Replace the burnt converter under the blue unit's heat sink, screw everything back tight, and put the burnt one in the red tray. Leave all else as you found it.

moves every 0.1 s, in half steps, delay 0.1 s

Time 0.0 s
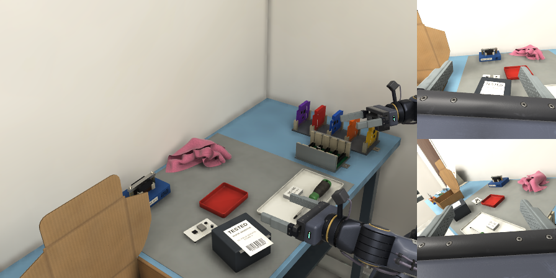C531 R600680571402507483486530594110e725664544 L531676469425507566566516574110e647685403

hold
R500498500 L500498500
R500490500e500492500 L500490500e500490500
R499482502e500480500 L500482500e500480500
R499472502e500470500 L499474502e500472500
R500466500e500464500 L499466502e498466499
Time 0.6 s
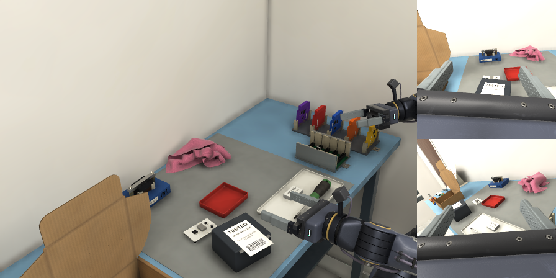C531 R599678571402507483486530594110e725660544 L531673469425507566566516574110e647681403

R500456500e501458498 L500456500e500458500
R500450500e501456498 L500448500e501452503
R499446502e501458498 L500446500e501452505
R499452502e501460498 L499454502e501456503
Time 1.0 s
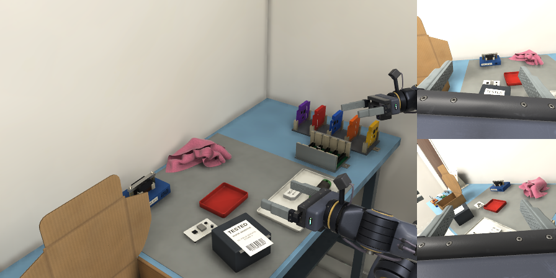C531 R599668571402507483486530594110e725651544 L531663469425507566566516574110e647671403

R500458500e500460500 L500458500e500458500
R500460500e500458500 L500460500e499460497
R500458500e500458500 L500456500e498458499
R500460500e500458500 L500458500e500458500
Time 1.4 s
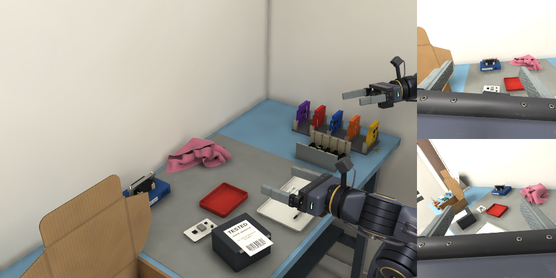C531 R599658571402507483486530594110e725642544 L531654469425507566566515574110e647662403

R500458500e500458500 L500458500e500458500
R500456500e500458500 L500458500e500458500
R500456500e500458500 L499458502e498458499
R499462502e500460500 L499462502e498460499
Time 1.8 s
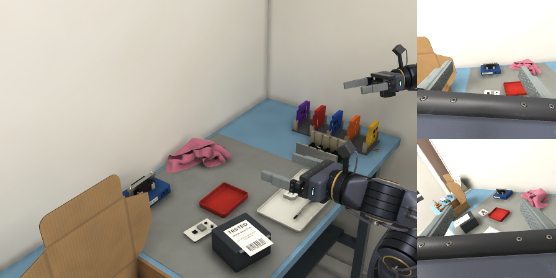C531 R600649571402507483486530594110e725633544 L531645469425507566566516574110e647653403

R499462502e500460500 L500460500e500460500
R500462500e500460500 L500460500e500460500
R500460500e500460500 L500458500e500460500
R500458500e500458500 L499458502e498460499
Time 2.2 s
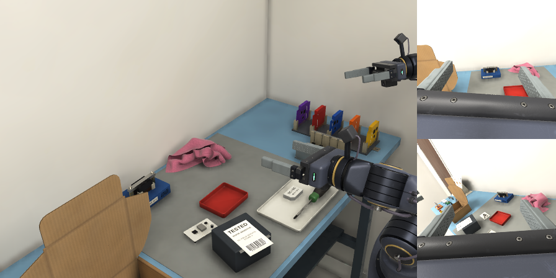C531 R600641571402507483486530594110e725625544 L531636469425507566566516574110e647645404

R499458502e500460500 L499460502e500460500
R500460500e500460500 L500460500e500460500
R500462500e500460500 L500460500e500460500
R500460500e500458500 L500460500e500460500
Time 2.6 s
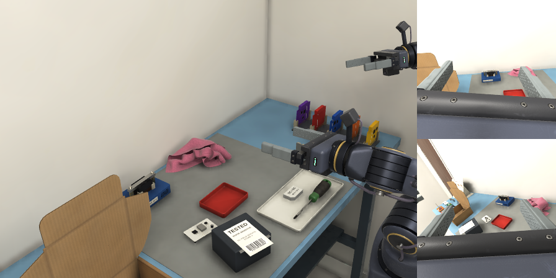C531 R599633571402507483486530594110e725618544 L531629469425507566566516574110e647638404

R499458502e500458500 L500458500e500458500
R499456502e500458500 L500456500e500458500
R500460500e500460500 L499460502e498460499
R500460500e500460500 L499460502e498460499
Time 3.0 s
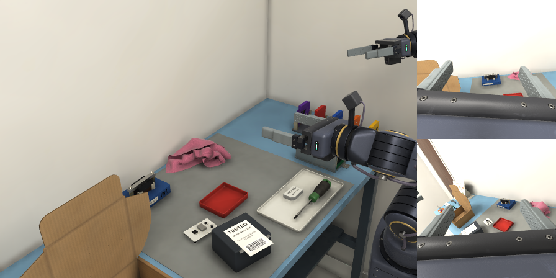C531 R599623571402507483486530594110e725607544 L531619469425507566566515574110e647627403

R500460500e500460500 L500460500e500460500
R499462502e500460500 L500462500e501460498
R500466500e501460503 L500466500e499462497
R500474500e501462503 L499474502e499468495
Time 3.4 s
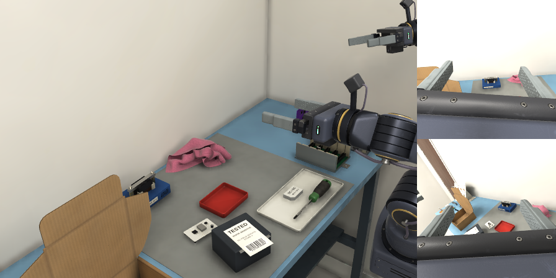C531 R599615571402507483486530594110e725599544 L531611469425507566566516574110e647619403

R500486500e499476502 L500486500e499482495
R499492502
hold
L499498502
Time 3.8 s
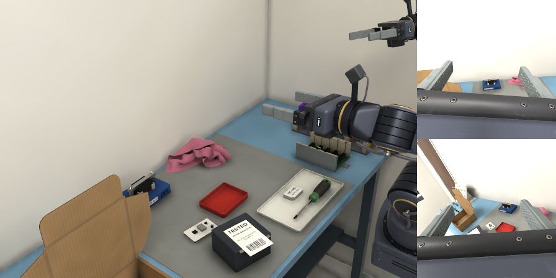C531 R600612571402507483486530594110e725595544 L531608469425507566566516574110e647617402

hold
hold
R497510498505496496460
R494522494510490490460
R490536490514484483460
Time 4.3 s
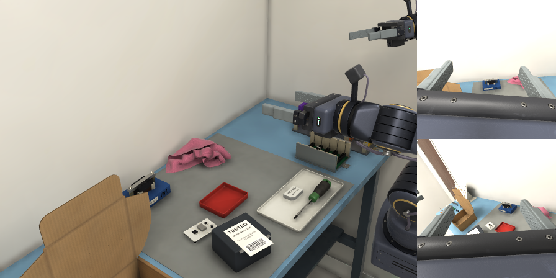C531 R599614570402510481484528595110e723594545 L531608469425507566566516574110e647616403

R487546486519480479500
R486552485521478475500
R486558485522478473460
R485564482523478476461
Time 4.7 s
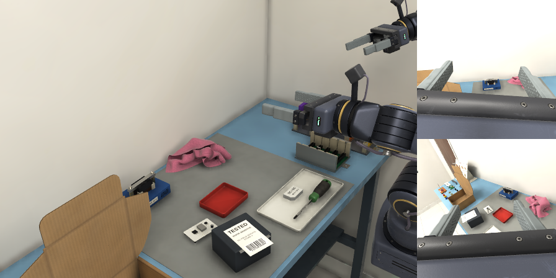C531 R597624567409528470474518595074e716590548 L531608469425507566566516574110e647616403

R481570480523478476500
R480574482521478475500
R479580481521478475500
R480586479523478476500
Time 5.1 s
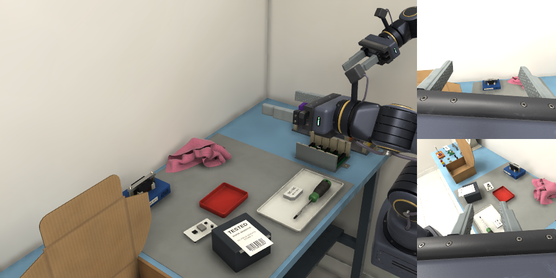C531 R593639563422549462461508592042e704586555 L531608469425507566566516574110e647616403

R478586478523480476500
R478588478521480475500
R478592478521478475500
R475596479523478476500
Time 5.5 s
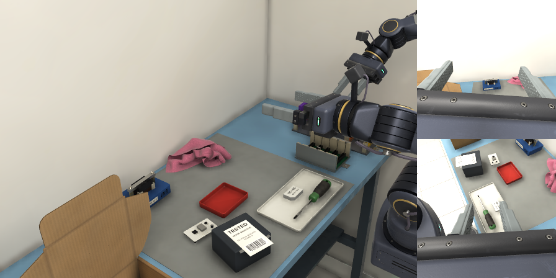C531 R588658558438568461448502585042e689584562 L531608469425507566566516574110e647616403

R475596479523478476500
R473600478523478476500
R475600479520480477500
R474604476520480477500
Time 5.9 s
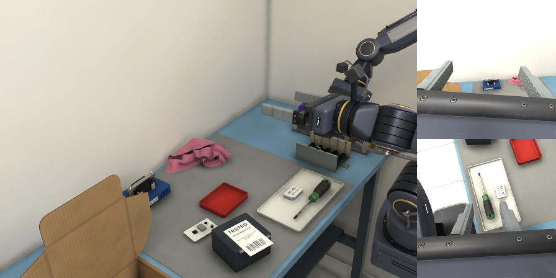C531 R582679554458584465434499575042e666585567 L531608469425507566566516574110e647616403

R474604476521480480500
R476600477516484484500
R478592478511490488500
R480588479507494492500
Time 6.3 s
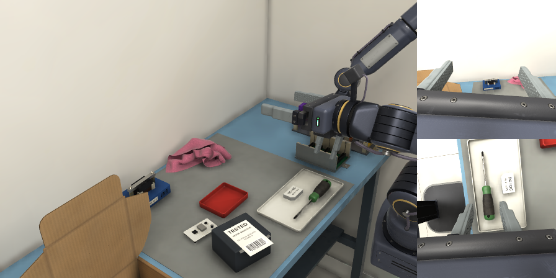C531 R577702549475593472425500566042e642591566 L531608469425507566566515574110e647616403

R481582477504498498500
R485570482503500499500
R490552485
R495526493
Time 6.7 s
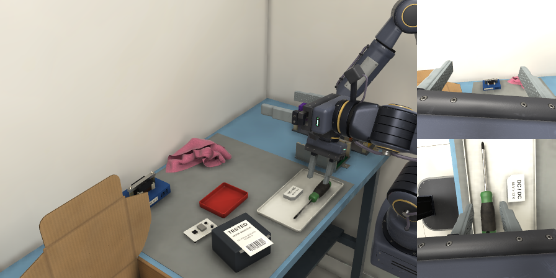C531 R573719544479594474424500565042e628599565 L531608469425507566566515574110e647616403

hold
R502500501
hold
hold
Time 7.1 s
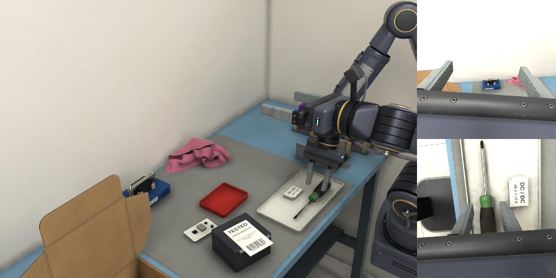C531 R572721544478594474424500565042e627600565 L531608469425507566566515574110e647616403

R500502500
R500506500
R501508498499502502500
R499510497
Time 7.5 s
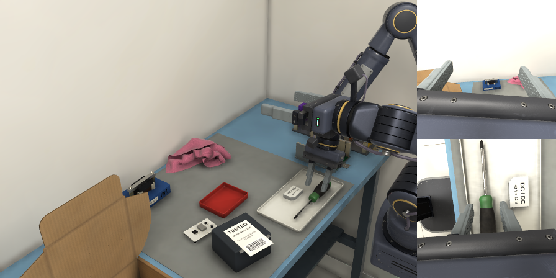C531 R572722543478594474424500565042e626601566 L531608469425507566566515574110e647616403

R499510497
R499510497
R499510497
R499510497
